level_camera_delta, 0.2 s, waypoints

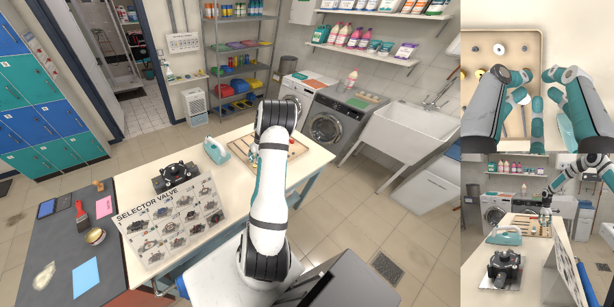R 164 736 691, -1 100 -2, -94 0 35, 32, tips 0 -24 147, 23 -7 147, 14 19 146, -14 20 147, -23 -8 147. Base. Head -33 44. Camera 856, 0 70 71, 100 0 0

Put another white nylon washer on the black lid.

R548517510500498500500t500499500i500500500m500500500r500500500l500500500 B500500500
